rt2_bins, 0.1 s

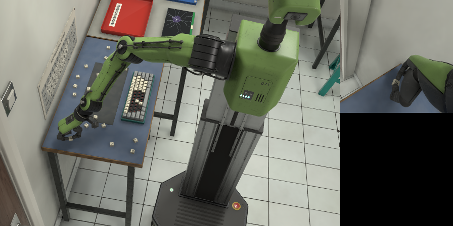R 113 -644 30, -2 1 -100, 49 -87 -2, 5, tips 18 32 107, 19 59 108, 7 44 63, -10 42 57. Base. Camera 1012 -169 1517, -61 -5 -79, -22 97 10

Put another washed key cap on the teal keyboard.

0 133 132 133 125 128 118 255 128 128 128 128 128 128 128 128 128 128 128 128 128 128 128
